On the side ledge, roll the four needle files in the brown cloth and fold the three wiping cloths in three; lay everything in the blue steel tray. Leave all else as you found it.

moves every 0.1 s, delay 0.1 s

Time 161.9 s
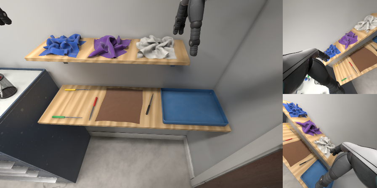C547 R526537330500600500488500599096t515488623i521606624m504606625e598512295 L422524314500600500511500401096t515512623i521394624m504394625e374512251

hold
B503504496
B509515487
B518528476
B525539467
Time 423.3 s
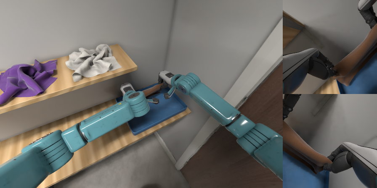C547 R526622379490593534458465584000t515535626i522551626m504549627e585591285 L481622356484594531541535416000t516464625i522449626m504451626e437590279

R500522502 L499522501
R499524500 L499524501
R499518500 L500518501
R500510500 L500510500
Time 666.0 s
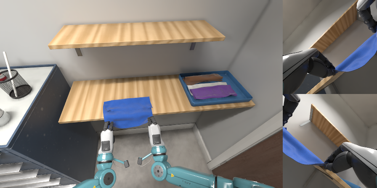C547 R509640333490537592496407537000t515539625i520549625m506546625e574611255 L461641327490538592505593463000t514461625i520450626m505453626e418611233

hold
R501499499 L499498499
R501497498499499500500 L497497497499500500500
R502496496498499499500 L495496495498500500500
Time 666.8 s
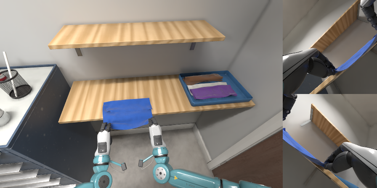C547 R510638331490541591495409541000t515539625i520549625m506546625e577610253 L459639324490541591505591459000t514460625i520450626m505453626e413610230

R502499489497500500500 L499497489497500500500
R502499487497500500500 L499498487497500499500
R502499486497500499500 L499498485497500499500
R502499485496500499500 L500498483497500500500
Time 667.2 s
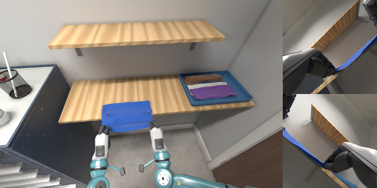C547 R511638326490545589495411545000t515539625i520549625m506546625e580610249 L458638320491545589505589455000t514460625i520450626m505453626e410609225

R501499484497500500500 L501498483497500500500
R501499486498500500500 L501500486497500500500
R501500490498500500500 L500500490
R501500495 L500500495499500500500
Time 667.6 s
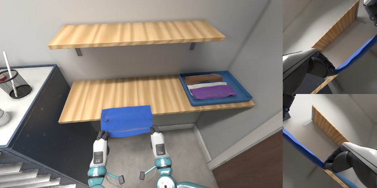C547 R511637319491549586495413549000t515539625i521549625m507546625e583610245 L458637312491550586505587451000t514460625i520450626m505453626e408608220

hold
hold
hold
hold
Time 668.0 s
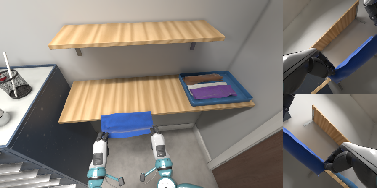C547 R512637318491550586495413550000t515539625i521549625m507546625e583610244 L458637312491550586505587450000t514460625i520450626m505453626e408608219

hold
hold
hold
hold
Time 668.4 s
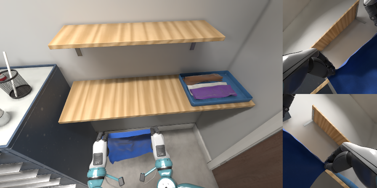C547 R512637318491550586495413550000t515539625i521549625m507546625e583610244 L458637312491550586505587450000t514460625i520450626m505453626e408608219

hold
hold
hold
hold
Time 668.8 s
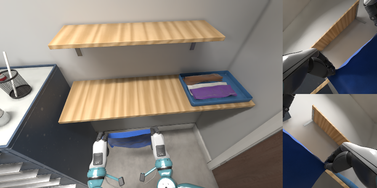C547 R512637318491550586495413550000t515539625i521549625m507546625e583610244 L458637312491550586505587450000t514460625i520450626m505453626e408608219

hold
hold
hold
hold
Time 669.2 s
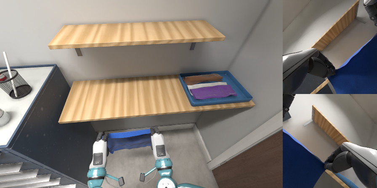C547 R512637318491550586495413550000t515539625i521549625m507546625e583610244 L458637312491550586505587450000t514460625i520450626m505453626e408608219

hold
hold
hold
hold
